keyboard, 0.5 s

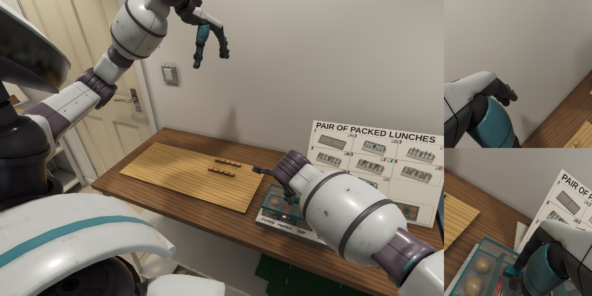R 203 623 593, 2 100 4, 54 -4 84, 1, tips 21 43 153, 24 72 156, 9 56 78. L -50 229 889, 0 100 0, -66 0 -75, 119, tips 22 14 152, 30 -130 154, 6 -130 154. Base. Camera 716, -3 57 82, 100 6 0

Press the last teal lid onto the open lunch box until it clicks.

R> z13 thumb -1 -16 2 index -2 16 2 middle 0 -2 4
